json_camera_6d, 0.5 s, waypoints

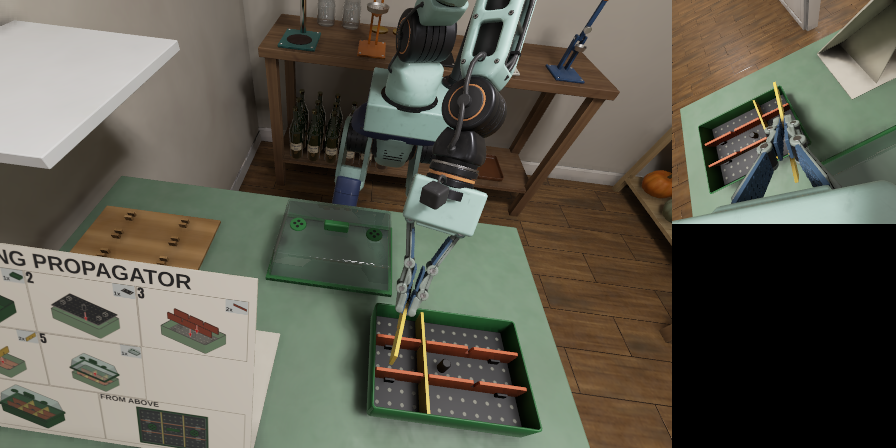R 109 114 482, -25 94 23, -94 -30 16, 4. Base. Camera 584, 7 -65 -76
{"arm": {"position": [0.109, 0.114, 0.482], "rotation": [-0.220, 0.178, -0.959, -0.942, -0.295, 0.161], "gripper": 0.004}, "base": [0.000, 0.000, 0.000]}

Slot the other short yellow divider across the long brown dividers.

{"arm": {"position": [0.231, 0.183, 0.482], "rotation": [-0.046, 0.221, -0.974, -0.991, -0.133, 0.017], "gripper": 0.000}, "base": [0.000, 0.000, 0.000]}
